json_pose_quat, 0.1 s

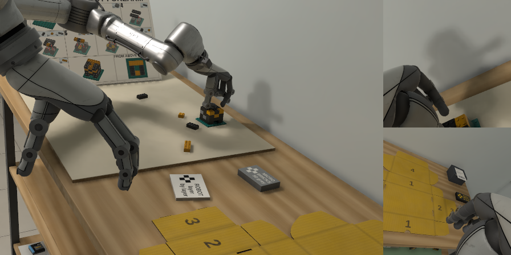R 492 -400 280, 0 0 -100, 100 0 0, 104, tips 9 -10 133, 25 112 135, 7 113 135, -11 113 131. L 713 460 51, 8 -2 -100, -76 -65 -5, 9, tips 17 -33 122, 18 -70 124, 7 -47 72, -11 -45 64. Base. Camera 619 -997 598, 2 92 -39, 100 2 8
{"right": {"position": [0.492, -0.400, 0.280], "rotation": [0.000, -0.707, -0.707, 0.001], "gripper": 0.104, "thumb": [0.009, -0.010, 0.133], "index": [0.025, 0.112, 0.135], "middle": [0.007, 0.113, 0.135], "ring": [-0.011, 0.113, 0.131]}, "left": {"position": [0.713, 0.460, 0.051], "rotation": [0.008, -0.908, 0.417, -0.039], "gripper": 0.009, "thumb": [0.017, -0.033, 0.122], "index": [0.018, -0.070, 0.124], "middle": [0.007, -0.047, 0.072], "ring": [-0.011, -0.045, 0.064]}, "base": [0.000, 0.000, 0.000]}

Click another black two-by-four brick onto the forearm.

{"right": {"position": [0.493, -0.400, 0.280]}, "left": {"position": [0.712, 0.459, 0.051], "gripper": 0.013, "thumb": [0.016, -0.029, 0.122], "index": [0.018, -0.070, 0.123], "middle": [0.006, -0.047, 0.079], "ring": [-0.011, -0.044, 0.070]}}
